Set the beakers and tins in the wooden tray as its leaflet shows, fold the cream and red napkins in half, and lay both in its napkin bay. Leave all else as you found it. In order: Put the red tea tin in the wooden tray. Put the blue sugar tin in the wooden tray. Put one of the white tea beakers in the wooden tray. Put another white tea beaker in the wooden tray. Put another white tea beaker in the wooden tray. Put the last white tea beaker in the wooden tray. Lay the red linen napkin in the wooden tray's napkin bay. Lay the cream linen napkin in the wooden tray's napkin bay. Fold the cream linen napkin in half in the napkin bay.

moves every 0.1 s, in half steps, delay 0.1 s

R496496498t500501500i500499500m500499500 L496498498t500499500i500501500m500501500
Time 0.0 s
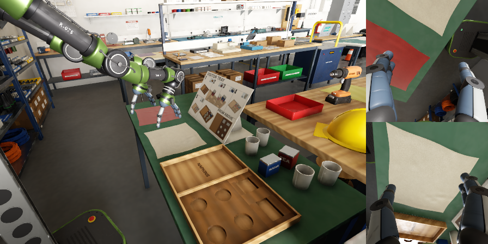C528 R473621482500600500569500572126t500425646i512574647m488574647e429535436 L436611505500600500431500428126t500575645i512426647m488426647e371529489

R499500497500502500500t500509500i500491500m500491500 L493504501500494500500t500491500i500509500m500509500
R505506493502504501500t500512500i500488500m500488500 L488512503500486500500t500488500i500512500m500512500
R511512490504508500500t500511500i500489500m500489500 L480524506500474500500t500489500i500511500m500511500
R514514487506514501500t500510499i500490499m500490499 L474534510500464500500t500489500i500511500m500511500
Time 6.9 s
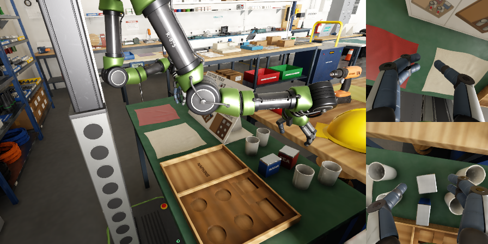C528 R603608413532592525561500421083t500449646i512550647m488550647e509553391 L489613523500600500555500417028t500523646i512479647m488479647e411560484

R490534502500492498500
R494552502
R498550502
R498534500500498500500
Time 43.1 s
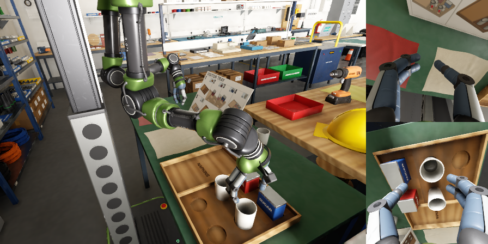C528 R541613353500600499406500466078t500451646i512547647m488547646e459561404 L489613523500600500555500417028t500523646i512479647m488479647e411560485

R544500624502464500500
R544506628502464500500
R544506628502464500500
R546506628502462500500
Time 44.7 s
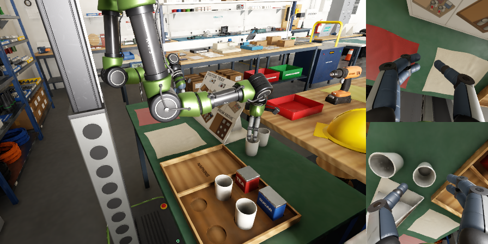C528 R570615434499600499459499409079t500451646i512547646m488547646e479561397 L489613523500600500555500417028t500523646i512479647m488479647e411560484

R500502502
hold
R498500500500500500500
R498502500
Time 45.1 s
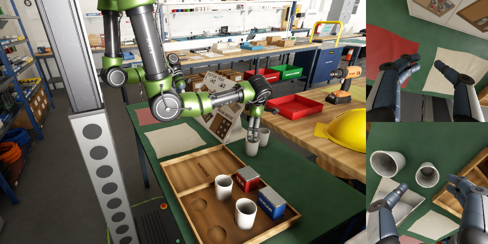C528 R570616435500600500460500408079t500451646i512547646m488547646e479561397 L489613523500600500555500417028t500523646i512479647m488479647e411560484

R500520498
R500538498t500504500i500496500m500495500
R500554496t500512500i500488500m500487500
R500558498i500488500
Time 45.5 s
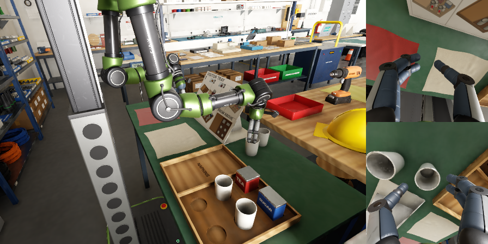C528 R570620435500600499460499408075t500453646i512545646m488545646e480561397 L489613523500600500555500417028t500523646i512479647m488479647e411560484

R500554498t500512500i500488500m500488500
R498546498t500502500i500498500m500498500
R498530498t500510498i500493499m500493499
Rt500519495i500487497m500486497
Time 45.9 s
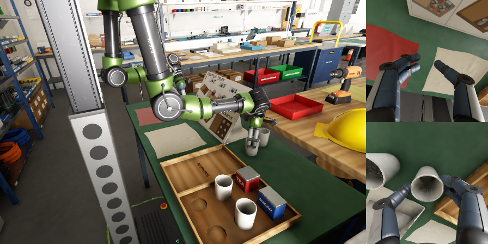C528 R571629435500600499460499408054t500464646i512535647m488534646e481561397 L489613523500600500555500417028t500523646i512479647m488479647e411560484

Rt500525492i500481495m500481495
Rt500523493i500481496m500481496
Rt500525492i500479495m500478495
Rt500524493
hold
R498496500
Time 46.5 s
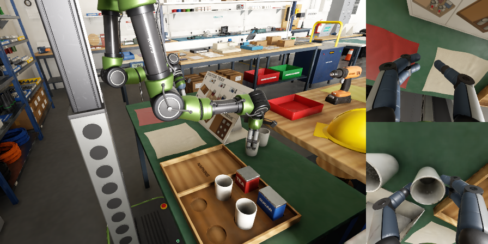C528 R571630435500600499460499408049t500467644i512533646m488533646e481561398 L489613523500600500555500417028t500523646i512479647m488479647e411560484

R496476498
R494454496502500500500
R486436482
R472434464502502502500
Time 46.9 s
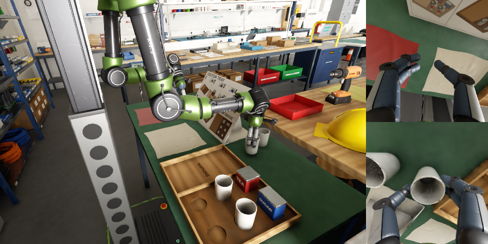C528 R570626434500600500460500408049t500467644i512533646m488533646e480561397 L489613523500600500555500417028t500523646i512479647m488479647e411560484

R452436436502504502500
R434444416502506504500
R424450402502508504500
R420456398502508506500
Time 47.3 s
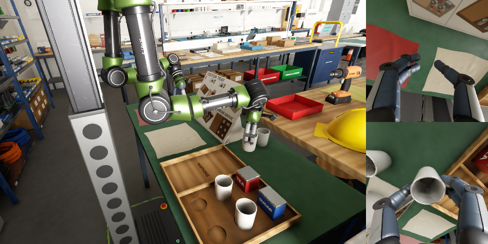C528 R562615423499600501458501409049t500467644i512533646m488533646e471562395 L489613523500600500555500417028t500523646i512479647m488479647e411560484

R420460396500508506500
R420460396498510506500
R418460398498510506500
R416460398498512506500
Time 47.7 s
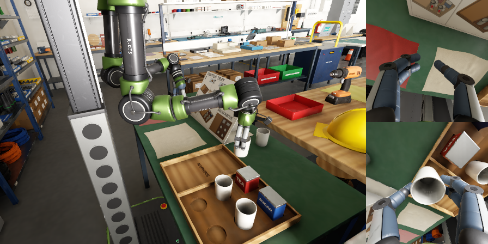C528 R549608405496600502453500412049t500467644i512533646m488533646e458561395 L489613523500600500555500417028t500523646i512479647m488479647e411560485

R414462400498512506500
R410468400496510506500
R406476402496508504500
R402488404496506500500
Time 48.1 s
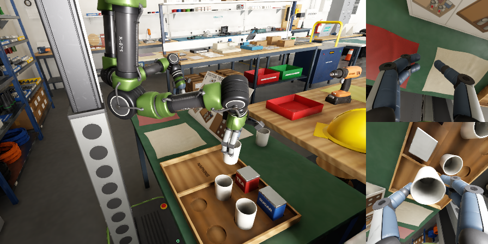C528 R534602388493600502447498415049t500467644i512533646m488533646e449559401 L489613523500600500555500417028t500523646i512479647m488479647e411560485

R398502408496506498500
R398518414496504494500
R402540422496502494500
R410560432496500494500
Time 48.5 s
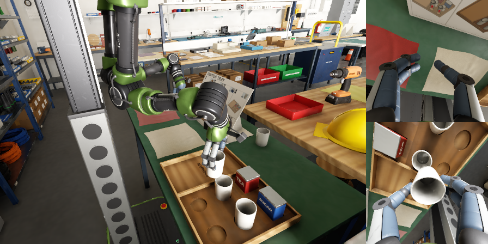C528 R517603373496600501444498417049t500467644i512533646m488533646e446557414 L489613523500600500555500417028t500523646i512479647m488479647e411560485

R428582446496498494500
R446594460
R468590476
R484576488
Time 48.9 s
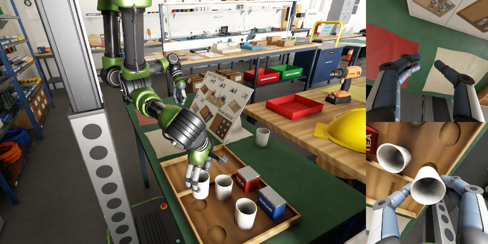C528 R505619363500600499445499417049t500467644i512533646m488533646e453556424 L489613523500600500555500417028t500523646i512479647m488479647e411560485

R494546496
hold
R498504500500500498500
R498500500
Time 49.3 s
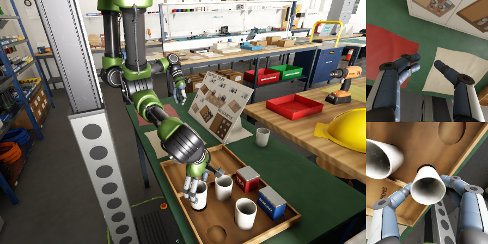C528 R504624363499600499445499417049t500467644i512533646m488533646e453556423 L489613523500600500555500417028t500523646i512479647m488479647e411560485

hold
hold
R502508500
R502516500498500500500
R502520500
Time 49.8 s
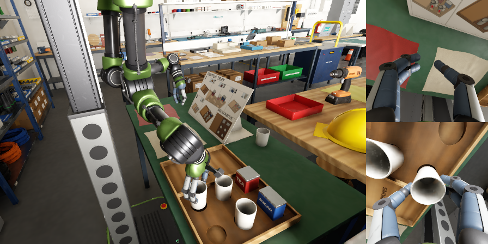C528 R504625363500600499445499417049t500467644i512533646m488533646e454556423 L489613523500600500555500417028t500523646i512479647m488479647e411560485

R500518500
R500514500
R500510500
R500506498
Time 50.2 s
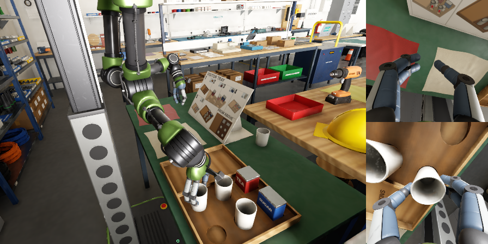C528 R504628363500600498445499417049t500467644i512533646m488533646e453556423 L489613523500600500555500417028t500523646i512479647m488479647e411560485

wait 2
Rt500518496i500484497m500483497
Rt500506499i500494499m500494499
R498502500t500499500i500501500m500501500
Rt500498500i500502500m500502500
Rt500497500i500503500m500503500
